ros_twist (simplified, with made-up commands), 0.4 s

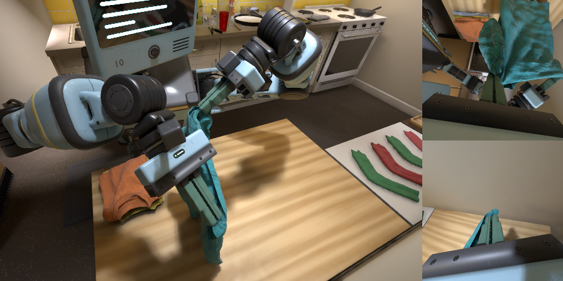R 676 62 345, 67 37 -64, 47 -88 -1, 2. L 455 120 392, 6 -75 -66, 100 1 9, 3. Base. Camera 823 2 648, -69 25 -68, 31 95 4

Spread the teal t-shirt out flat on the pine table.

right_twist: {linear: {x: 0.004, y: 0.027, z: 0.036}, angular: {x: 0.02, y: -0.05, z: 0.10}}
right_gripper: {position: 0.000}
left_twist: {linear: {x: -0.018, y: -0.036, z: 0.057}, angular: {x: -0.28, y: 0.08, z: 0.08}}
left_gripper: {position: 0.000}
cmd_vel: {linear: {x: 0.000, y: 0.000}, angular: {z: 0.000}}
